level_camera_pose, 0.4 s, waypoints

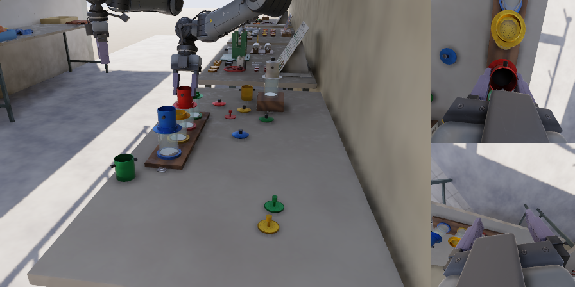R -393 228 1248, 0 100 0, -36 0 93, 94. L -105 328 1155, -7 94 -33, -98 0 18, 52. Base. Camera 469, 0 41 91, 100 0 0
R402557562500600500464500593094 L474582539493594467402500518052 B500500500

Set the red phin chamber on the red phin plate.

L474582539494594466402500518072
